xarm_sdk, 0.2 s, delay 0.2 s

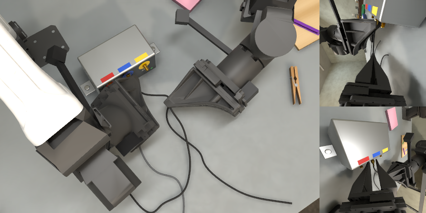R 232 -144 45, -22 71 -66, 1 68 73, 17. L 297 -103 46, 16 -95 -27, 2 27 -96, 0. Camera 459 -214 647, -26 14 -96, 54 84 -2
right.set_servo_cartesian([231.5, -144.4, 44.9, 132.3, -9.2, -171.2])
right.set_gripper_position(193)
left.set_servo_cartesian([296.9, -103.4, 45.6, -105.5, 3.4, -171.1])
left.set_gripper_position(0)

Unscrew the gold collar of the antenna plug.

right.set_servo_cartesian([232.3, -142.6, 44.6, 157.3, -11.8, -175.8])
left.set_servo_cartesian([296.6, -103.7, 45.9, -105.5, 3.4, -171.1])
